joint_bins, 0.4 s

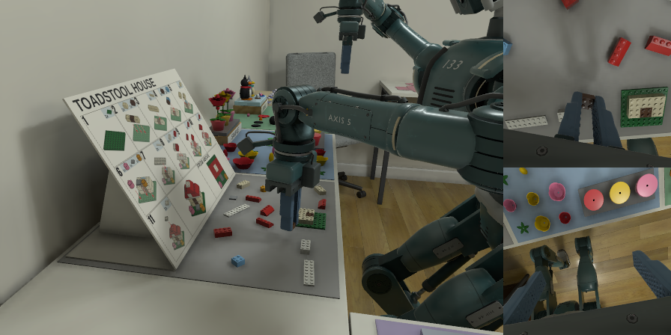R joints 133 53 -96 116 -54 104 -114, 329 -208 258, 0 0 -100, 0 -100 0, 110. L joints 90 69 -90 110 90 -90 23, 417 331 37, 0 0 -100, -31 -95 0, 15. Torso joints 253. Base. Camera 367 942 363, 18 -92 -35, -98 -20 1

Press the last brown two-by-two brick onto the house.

128 128 129 127 128 129 128 255 134 110 121 159 129 131 224 0 127 128 128 128
